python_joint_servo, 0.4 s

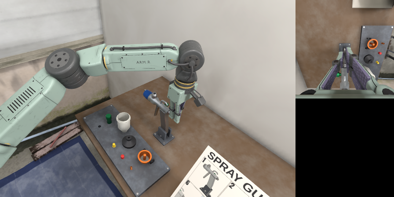R joints -25 114 92 65 -113 -98 -135, 829 -97 999, 0 0 -100, -100 -8 0, 7. Torso joints 616. Base. Camera 479 -380 1466, 45 60 -67, 83 -56 5
arm.servo_j([-0.441, 1.991, 1.611, 1.128, -1.970, -1.713, -2.359])
arm.gripper.move(0.007)
torso.move(0.616)
base.move(0.000, 0.000, 0.000)

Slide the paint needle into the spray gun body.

arm.servo_j([-0.449, 1.991, 1.609, 1.133, -1.970, -1.715, -2.357])
arm.gripper.move(0.000)
